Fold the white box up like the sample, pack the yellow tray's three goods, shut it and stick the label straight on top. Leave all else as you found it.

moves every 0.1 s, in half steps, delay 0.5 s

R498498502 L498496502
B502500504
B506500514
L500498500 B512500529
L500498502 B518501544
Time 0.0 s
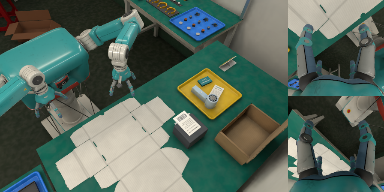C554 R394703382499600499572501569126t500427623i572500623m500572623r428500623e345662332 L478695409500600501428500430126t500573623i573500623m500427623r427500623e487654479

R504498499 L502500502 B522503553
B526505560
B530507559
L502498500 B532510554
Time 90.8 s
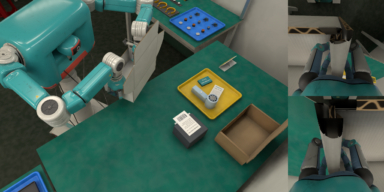C554 R472701399500600500595499531012t500484621i509500619m500510618r484500621e422657348 L498701455500600499466501594013t500514621i511500620m500488619r487500621e502660525

R497498496 B528516409
L499498496 B531513402
Ri487501491m501488491r517501491 L500498498500502500500t500489494 B533511398
L500496498t500490495i486500491m500509495r516500491 B534508398
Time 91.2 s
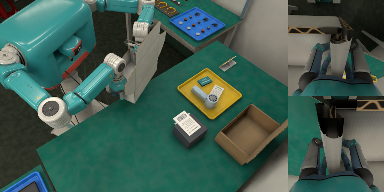C554 R474701396501600500596499528012t500484621i509500619m500510618r484500621e422657344 L501701450501600499469501595013t500514621i511500620m500488619r487500621e510660518

Lt500489494i484500489m500511493r518500489 B532505401
R498498500500500500500 L498496498498500500500 B530502408
R498498500 B527499423
L500498500 B523496442
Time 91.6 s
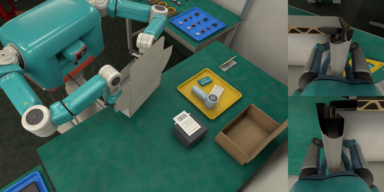C554 R469701376501600500600499510012t500484621i509500619m500510618r484500621e407657335 L506701424500600499487501599013t500514621i511500620m500488619r487500621e528660487

B518494462
L499496504 B511492484
R501496506
R501494508 L499494508498498500500
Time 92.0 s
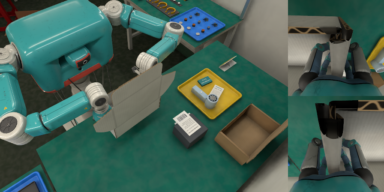C554 R457701354501600500599499486012t500484621i509500619m500510618r484500621e387657329 L505700392500600499512501599013t500514621i511500620m500488619r487500621e541660449

hold
hold
Ri487501491m501487491r517501491
Ri487501491m501487491r517501491
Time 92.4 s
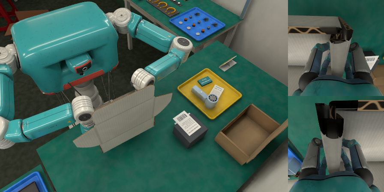C554 R451702345501600500597499475012t500484621i509500619m500510618r484500621e381657328 L503701377500600500523500597013t500514621i511500620m500488619r486500621e544660435

Ri487501491m501487491r517501491
Ri487501491m501487491r517501491
Ri487501491m501487491r517501491
Ri487501491m501487491r517501491
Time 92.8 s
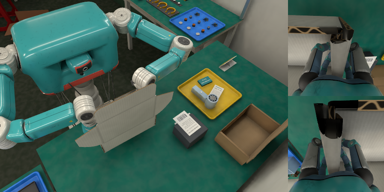C554 R452701345501600500597499476012t500484621i509500619m500510618r484500621e382657328 L503701379500600499521501598013t500514621i511500620m500488619r487500621e544660436

Ri487501491m501487491r517501491 B500500500
Ri487501491m501487491r517501491
Ri487501491m501487491r517501491 L498496502
Ri487501491m501487491r517501491
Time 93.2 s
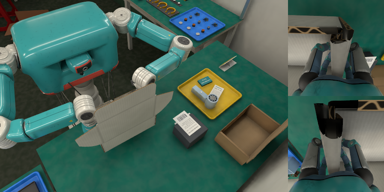C554 R452701346501600500597499476012t500484621i509500619m500510618r484500621e382657328 L503701379500600499521501598013t500514621i511500620m500488619r487500621e544660436

Ri487501491m501487491r517501491
Ri487501491m501487491r517501491
Ri487501491m501487491r517502491
Ri487501491m501487491r517502491
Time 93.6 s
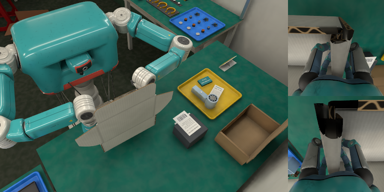C554 R452701346501600500597499476012t500484621i509500619m500510618r484500621e382657328 L503701379500600499521501598013t500514621i511500620m500488619r487500621e544660437

Ri487501491m501487491r517502491
Ri487501491m501487491r517502491
R498500502t500514492i483501488m501483488r521502488 L498500502t500486491i479501485m500515490r522501485
R498512502t500515491i481501486m501482486r523501486 L498512500t500484490i478501483m500517488r524501483
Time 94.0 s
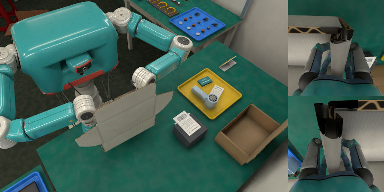C554 R452701346501600500597499476012t500484621i509500619m500510618r484500621e382657328 L503701379500600499521501598013t500514621i511500620m500488619r487500621e544660436

R500530500i481501486m501481486r523502486 L500530500
R500556500t500515491i481501486m501481486r523502486 L500556500i477501483m500518488
R500576502i481501486m501481486r523502486 L498576502
R498586502i481501485m501481486r523502486 L498588502
R498580500i481502486m501481486r523502486 L498584500
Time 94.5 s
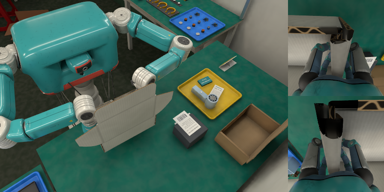C554 R452703346501600500597499476012t500484621i509500619m500509618r484500621e382657328 L503702379500600499521501598013t500514621i511500620m500488619r487500621e544661437

R500562500i481502485m501481486r523502486 L498564500
R500540502i481502485m501481486r523502486 L500542502
R500524502i481502485m501481486r523502486 L500526502
R498516502i481502485m501481486r523502486 L498516502
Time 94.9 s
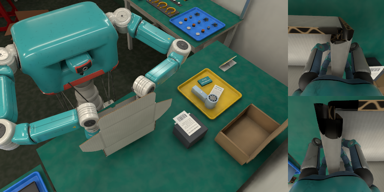C554 R452718346501600500597500476012t500484621i509500619m500509618r484500621e382666329 L503718379500600499521501598012t500514621i511500620m500488619r487500621e543669438

R498510500i481502485m501481486r523502486 L498512500
R500506502t500510494i487501491m501487491r516501491 L500508502
R500502502t500502499i497500498m500497498r504500498 L500504502
R500498502t500499500i501500500m500501500r499500500
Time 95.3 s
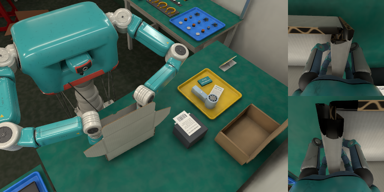C554 R452729346500600500597500476012t500484621i509500619m500509618r484500621e381672331 L503729379500600499521501598012t500514621i511500620m500488619r487500621e542675440

Rt500498500i503500500m500503500r498500500
Rt500497500i504500500m500504500r497500500
Ri503500500m500503500
Rr498500500
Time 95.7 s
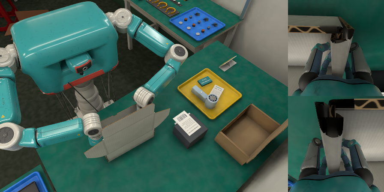C554 R452731346501600500597499476013t500483621i510500619m500510618r483500621e381673331 L503731379500600499521501598012t500514621i511500620m500488618r487500621e542676440

hold
Rt500494500i508500501m500507501r494500500
R498498500t500491501i511500503m500510503r493500501
Rt500493501i511500503m500511503
Rt500497501i508500503m500509503
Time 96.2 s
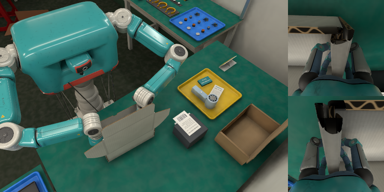C554 R452731346501600500597499476021t500480621i514500619m500514619r479500621e381673331 L503731379500600499521501598012t500514621i511500620m500488618r487500621e542676440

R500490500t500499501i506500502m500507502r497500501
R500466500i504500501
R500436502t500499501i503500501m500503501r498500501
R498414502t500499500i502500500
R498408500t500498500i503500500m500502500r498500500
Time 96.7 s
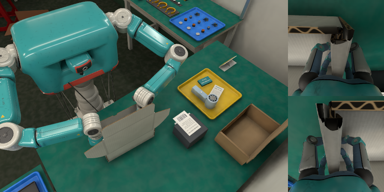C554 R452731346501600500597499476038t500472622i524500622m500523621r473500622e381673331 L503731379500600499521501598012t500514621i511500620m500488618r487500621e542676440

R495406497501500496500i502500500m500502500e494448487
R484412490506502487500t500497500i503500500m500503500r497500500
R461430474515502465500t500498500
R440448455522504446500t500497500i503500500m500503500r497500500
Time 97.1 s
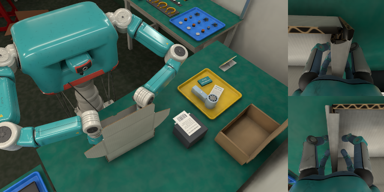C554 R452722346501600500597499476045t500471623i529500623m500529623r471500623e381667329 L503731379500600499521501598012t500514621i511500620m500488618r487500621e542676440

R426460443526504435500
R430468442530504432500t500495500i505500500m500505500r495500500
R443474438530504432500
R463478435528504437500t500495500i505500500m500505500r495500500
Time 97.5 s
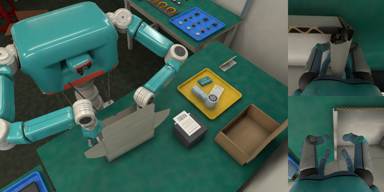C554 R450703344509600503597493475050t500468623i531500623m500531623r469500623e372660325 L503731379500600499521501598012t500514621i511500620m500488618r487500621e542676440

R485482432525504443500t500495500i506500500m500506500r494500500
R505488430524504450500t500495500r494500500
R523494429525502455500t500493500i508500500m500508500r492500500
R535498430526500457500t500496500i505500500m500505500r495500500
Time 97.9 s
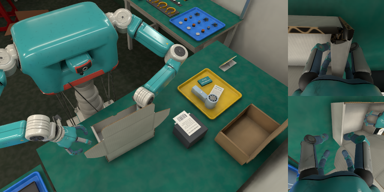C554 R436695333553582521583455467058t500464623i535500623m500535623r465500623e335669329 L503731379500600499521501598012t500514621i511500620m500488619r487500621e542676440

R540498433524500462500t500493500i508500500m500508500r492500500
R539498441521500466500m500506500
R528498457514500475500
R516498475508500485500t500498500
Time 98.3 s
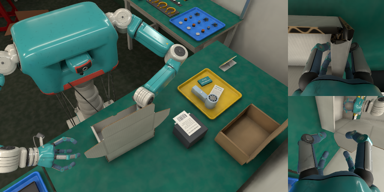C554 R435691318581549532559433454069t500458623i541500623m500541623r459500623e332683335 L503731379500600499521501598012t500514621i511500620m500488618r487500621e542676440

R506498489503502493500
hold
Lt500485491m499518488r525500482
R500498502500500500500
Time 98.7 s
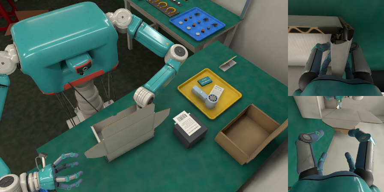C554 R443690305590519539540429442084t500451623i549500623m500549623r451500623e347691336 L503731379500600499521501598012t500514621i511500620m500488618r487500621e542676440

R503498504
R509496507
R522496513
R540498520e518498499
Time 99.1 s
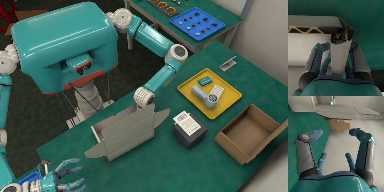C554 R445690303591514538536428440087t500450623i550500623m500550623r450500623e349691336 L503731379500600499521501598012t500514621i511500620m500488618r487500621e542676440

R545498529
R527496540500498500500
R502498550500494500500
R487500557500492500500
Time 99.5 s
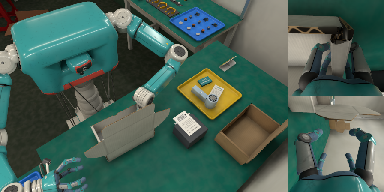C554 R447690304591514538536429440087t500450623i550500623m500550623r450500623e350692336 L503731379500600499521501598012t500514621i511500620m500488618r487500621e542676440

R486498563502488502500
R497498567502486502500
R515498567502486502500t500501500i499500500m500499500r501500500
R536498561502488500500
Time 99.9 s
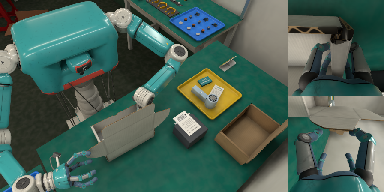C554 R453690312590514540537429441087t500450623i550500623m500550623r450500623e351693337 L503731379500600499521501598012t500514621i511500620m500488618r487500621e542676440

R550498549500492500500t500504500i495500500m500495500r505500500
R554498534500496500500e538498496
R550498522i493500500m500494500r506500500
R539498516t500512498i480500497m500482497r518500497
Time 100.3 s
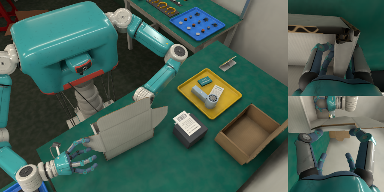C554 R452690325586514548543430444085t500451623i550500623m500550623r450500623e348696339 L503731379500600499522502598013t500514621i511500620m500488619r487500621e542676440

R528498512t500516497i475500495m500477495r523500495
R519498507t500524494i467500490m500468490r532500490
R517498505i476500493m500478493r522500493
R515498506t500512497i482500494m500483494r515500495
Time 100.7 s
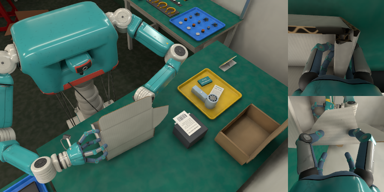C554 R462690333584514552545430445077t500455623i546500623m500545623r455500623e355696339 L503731379499600498521502598013t500514621i511500620m500488618r487500621e542676440

R513498506t500502500i494500498m500496499r504500499
R513498504t500501500i495500498m500497499r503500499
R513498504t500497501i500500501m500502502r498500502
R511498504t500502499i495500498m500497499r504500499
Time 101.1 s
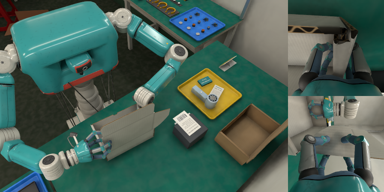C554 R467690335584514552545430445026t500478618i518500617m500518617r482500617e359696339 L503731379500600499521501598013t500514621i511500620m500488619r487500621e542676440

R511498502t500499501i499500500m500500501r500500501
R510498500t500503499i495500497m500496498r504500498
R512500502t500499501i499500500m500500501r500500501
R512498502t500502499i495500498m500496498r504500498
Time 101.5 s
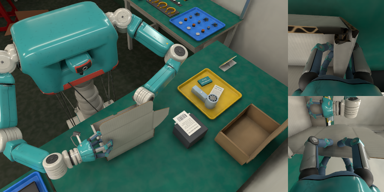C554 R469690335584514552545430445018t500481618i513500616m500513616r487500616e361696339 L503731379500600499521501598013t500514621i511500620m500488619r487500621e542676440

R510498500t500502499i493500497m500494498r505500498
R508498499t500513495i483500492m500484492r515500493
R506500501r514500493
Rt500509497m500485492 L498502502502500498500
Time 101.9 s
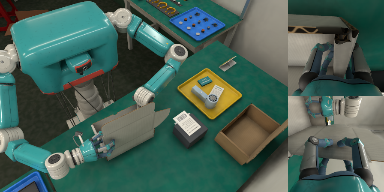C554 R471690335584514552545430445018t500482618i514500616m500513616r488500616e363696339 L503731379500600498521502598013t500514621i511500620m500488619r487500621e542676440

Ri482500491
Rm500485491
Rr514500492
hold
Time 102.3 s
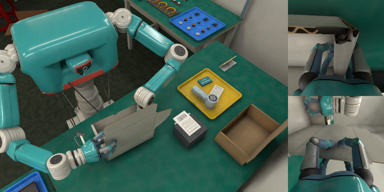C554 R473690334585514552545430445012t500487617i514500617m500512617r489500617e365695339 L503731379499600498521502598013t500514621i511500620m500488618r487500621e542676440

Ri482500490
L500498500500500500500
Rr514500491
hold
hold
L500498500500500500500
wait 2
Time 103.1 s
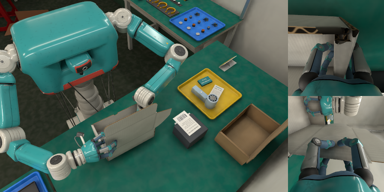C554 R473690334585513552545430445012t500487618i513500618m500512618r489500617e365695339 L503731379499600498520502598013t500514621i511500620m500488619r487500621e542676441

hold
hold
R499502506t500506497i484500491m500486492r512500493
R495502505t500505497i486500492m500488493r510500494
R490500504t500504498i487500494m500490494r509500495
